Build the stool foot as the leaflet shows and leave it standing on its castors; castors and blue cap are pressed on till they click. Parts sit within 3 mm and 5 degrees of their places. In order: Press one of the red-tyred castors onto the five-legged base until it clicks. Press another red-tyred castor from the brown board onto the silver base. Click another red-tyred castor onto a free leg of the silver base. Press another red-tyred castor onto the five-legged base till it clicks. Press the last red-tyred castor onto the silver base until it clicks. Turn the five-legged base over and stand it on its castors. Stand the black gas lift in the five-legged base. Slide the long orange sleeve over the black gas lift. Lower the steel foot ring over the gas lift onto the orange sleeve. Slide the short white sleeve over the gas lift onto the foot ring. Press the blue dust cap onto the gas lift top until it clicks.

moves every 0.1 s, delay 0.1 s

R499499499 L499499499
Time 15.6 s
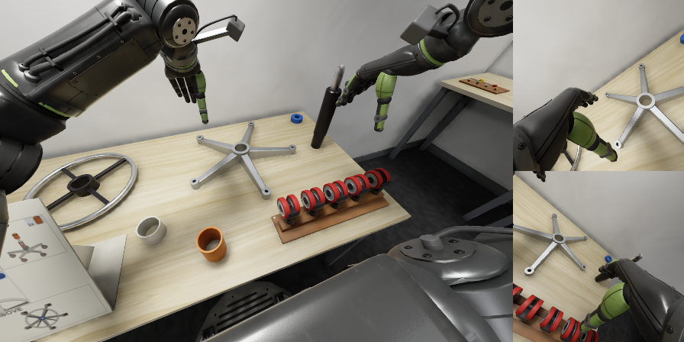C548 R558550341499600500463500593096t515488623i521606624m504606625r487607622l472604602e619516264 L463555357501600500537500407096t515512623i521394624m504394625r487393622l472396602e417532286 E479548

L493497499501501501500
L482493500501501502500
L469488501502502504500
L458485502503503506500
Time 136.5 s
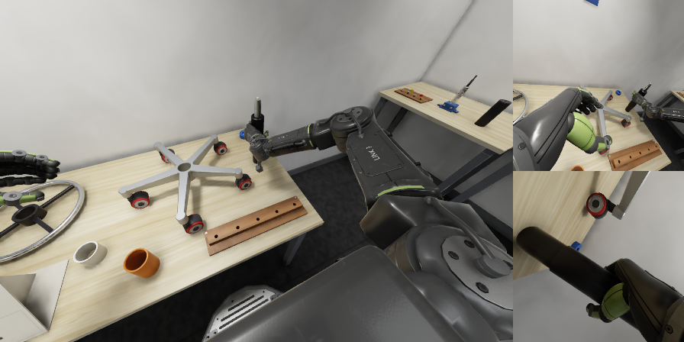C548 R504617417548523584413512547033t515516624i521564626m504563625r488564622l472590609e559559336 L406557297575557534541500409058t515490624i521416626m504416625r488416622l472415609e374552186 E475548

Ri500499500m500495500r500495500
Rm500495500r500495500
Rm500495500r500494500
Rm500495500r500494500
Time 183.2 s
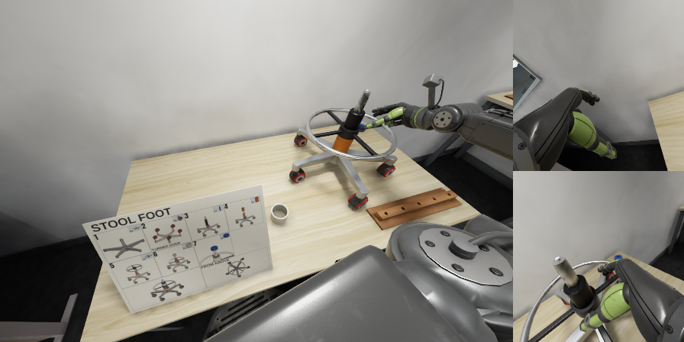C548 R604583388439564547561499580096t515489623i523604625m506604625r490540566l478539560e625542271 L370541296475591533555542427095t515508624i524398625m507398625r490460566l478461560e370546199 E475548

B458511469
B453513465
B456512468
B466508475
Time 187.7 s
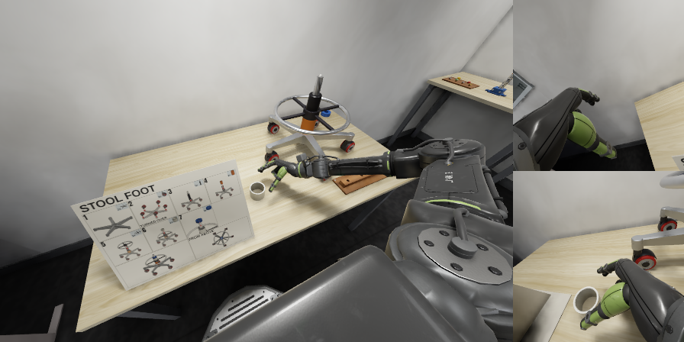C548 R508638360426562473466500594091t515493624i523598627m506600625r490540566l478539560e602566314 L370541297475591534555542428095t515508624i524398625m507398625r490460566l478461560e370546201 E475548

R483523491m500495500
R486520494m500497500
R487519495i501503498
R488517495t500497499i501507498m500499500
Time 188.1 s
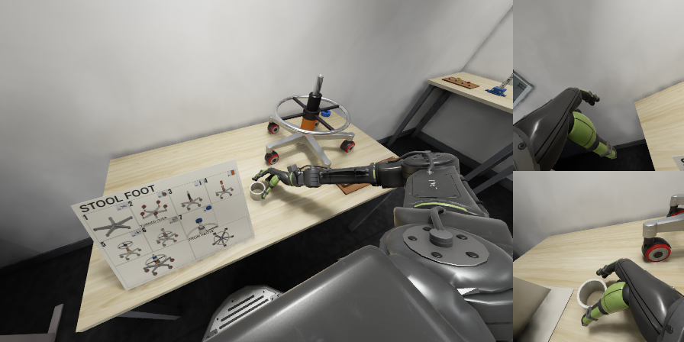C548 R502646358426562473466500594083t516498626i523595627m506596625r490540566l478539560e598576314 L370541296475591534555542428095t515508624i524398625m507398625r490460566l478461560e370546201 E475548

R493510496t500502500i501504499m500496500r500500499l501500499
Rt500501500i500504498m500499500r500499500l501500500
Ri500502499m500501500
Rt499502499m500496500
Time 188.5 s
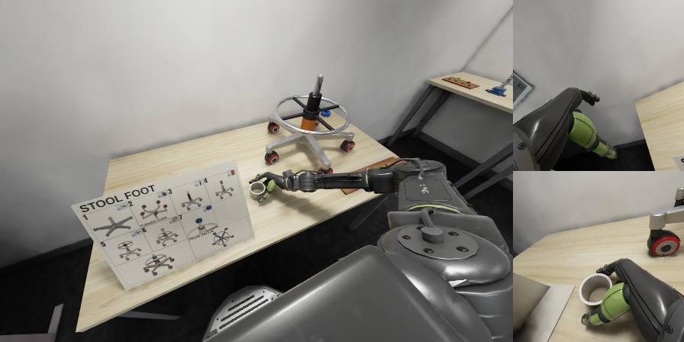C548 R500649357426562473466500594082t516498625i523596627m506595625r490540566l479539559e597579314 L370541297475591534555542428095t515508624i524398625m507398625r490460566l478461560e370546201 E475548

Rt499503499
Rt500504500m500495500r500501500
Rt500505500m500495500
Rt500506500i501508498m500495500
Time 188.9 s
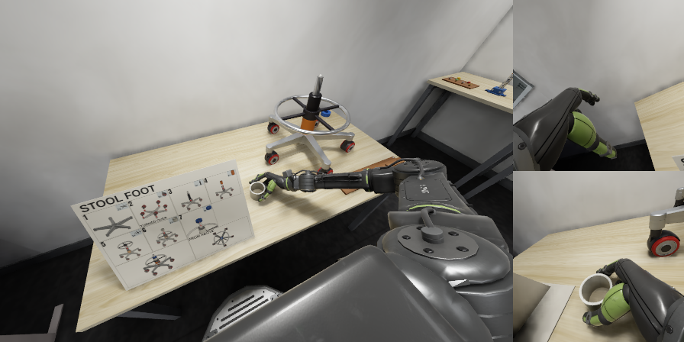C548 R500649357426562473466500594075t515502624i523595627m506589625r490540566l479539560e597579314 L370541297475591534555542428095t515508624i524398625m507398625r490460566l478461560e370546201 E475548

Rm500495500
Rt500505500m500495500
Rt500505500i500503499m500495500
Rt500501500m500499500
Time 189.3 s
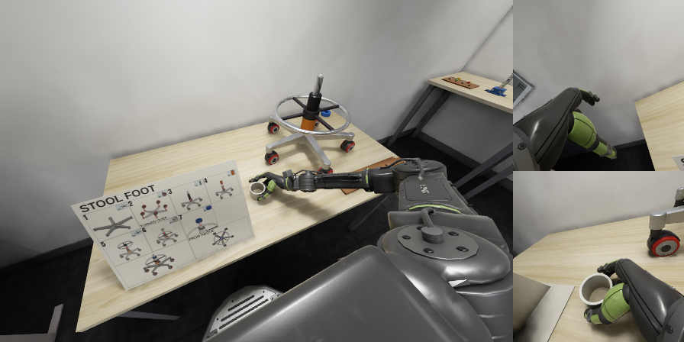C548 R500649357426562473466500594071t515507624i524603625m506584625r490540566l479539560e597579314 L370541296475591534555542428095t515508624i524398625m507398625r490460566l478461560e370546201 E475548

Rt500511500i499496501m500495499r500500499l500500499
Rt501521498i499491502m500491498r500500497l500500497
Rt502527497i499488503m500487498l501500497
Rt501524497m500485497r500500497
Rt501525496m500482496r500500497l501501497
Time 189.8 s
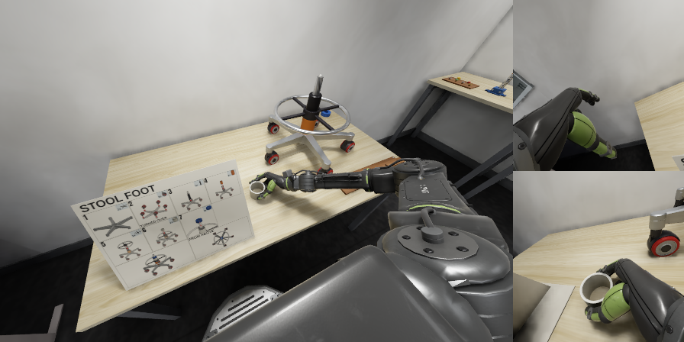C548 R500649357426562473466500594063t516511624i523593628m506585625r490540563l479539557e597579314 L370541296475591534555542428095t515508624i524398625m507398625r490460566l478461560e370546201 E475548

hold
Rr500500497
Rr500500497l500500498
R501497500
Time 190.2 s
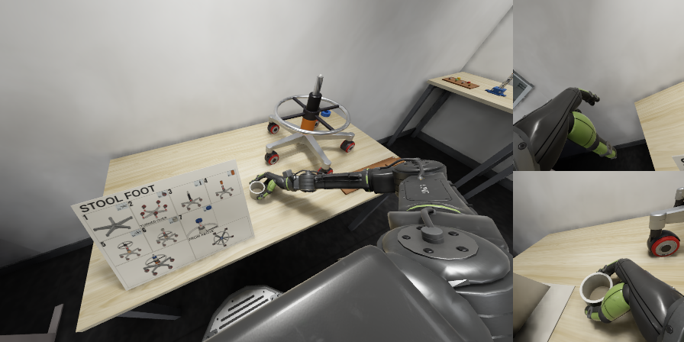C548 R500649357426562473466500594062t516512625i523592628m506585625r490540560l479540554e597579314 L370541296475591534555542428095t515508624i524398625m507398625r490460566l478461560e370546201 E475548

R501487500500501500500t500524496r500501497l500500498
R503475501500502500500
R512464504501505499500
R521456507502509498500i501497500r499501499l500501499
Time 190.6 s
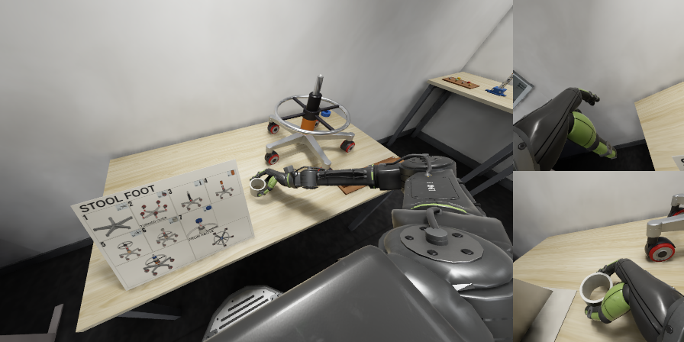C548 R502640358426562476469500595062t516512625i523592628m506585625r490541557l479540552e601572313 L370541296475591534555542428095t515508624i524398625m507398625r490460566l478461560e370546201 E475548

R526453511502512497500
R525453513501512497500
R524453516500511498500t499524496r500501499l500501499
R523454518500510498500
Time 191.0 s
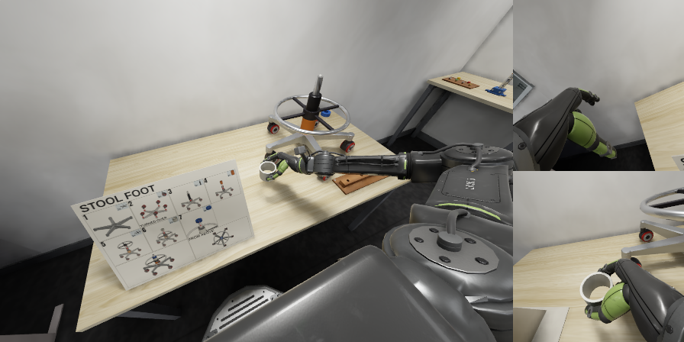C548 R513620365425566490487499599061t516512624i524590628m506586625r490542556l478541551e610559307 L370541296475591534555542428095t515508624i524398625m507398625r490460566l478461560e370546201 E475548

R523455519500510498500
R522455519500510498500
R522455521500510499500
R521455522500510499500
